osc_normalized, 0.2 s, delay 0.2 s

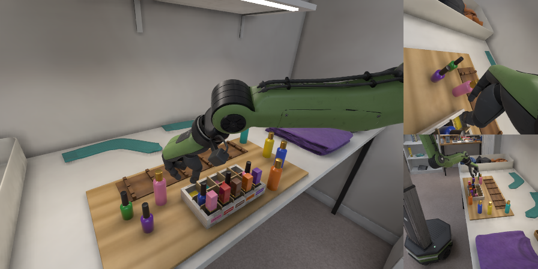R 412 -356 128, -9 -22 -97, 98 -21 -4, 12, tips 15 28 124, 15 66 126, 6 44 74, -10 40 66. Base. Camera 343 -13 418, 9 -89 -45, -99 -11 3

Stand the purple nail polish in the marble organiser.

[0.182, 0.144, -0.030, -0.014, -0.019, 0.126, 0.74, 0.000, 0.000, 0.000, 0.000, 0.000, 0.000, 0.000, 0.000, 0.000, 0.000, 0.000, 0.000, 0.000, 0.000, 0.000]
